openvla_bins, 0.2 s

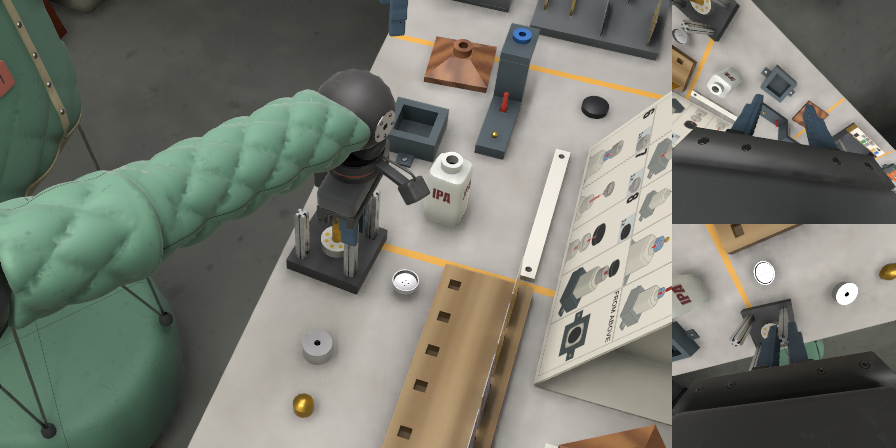R 22 7 1221, 1 63 78, -41 71 -57, 13. L 75 -282 1287, 0 62 78, -14 -77 62, 56. Camera 1873, 0 -62 -78

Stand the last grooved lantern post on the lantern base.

128 131 131 128 128 128 0 128 128 128 128 128 128 131
